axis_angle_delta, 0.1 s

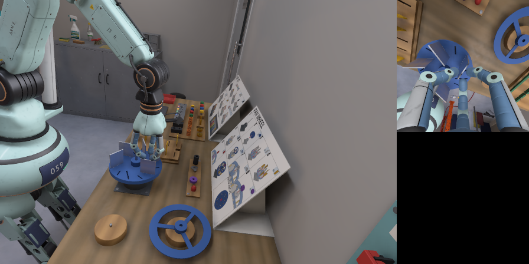R 439 -49 161, 0 1 -100, 1 -100 -1, 18, tips 0 -18 146, 14 8 147, -14 8 146. Base. Camera 607 -606 569, -4 88 -47, 98 12 14

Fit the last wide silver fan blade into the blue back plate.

position: -0.7 2.5 2.6; rotation: 0.00 0.00 1.00 7.5; gripper: 1.8; thumb: 0.0 0.0 0.1; index: 0.1 0.0 0.0; middle: 0.0 0.0 0.0
